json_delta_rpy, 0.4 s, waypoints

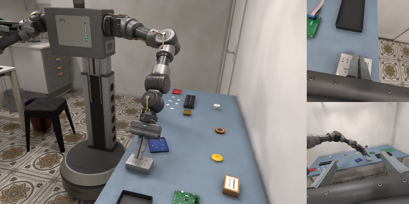R 435 -72 439, 16 98 -7, 98 -15 11, 110. L 668 559 62, 67 -6 -74, -8 -100 0, 3. Camera 1260 738 549, -89 -20 -40, -24 97 4

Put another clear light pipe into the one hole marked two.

{"right": {"position": {"x": 0.2, "y": -0.2, "z": -0.1}}, "left": {"position": {"x": 27.1, "y": -5.0, "z": -14.3}, "rotation": {"roll": 0.0, "pitch": -2.2, "yaw": -0.1}, "grip": 0.05}}
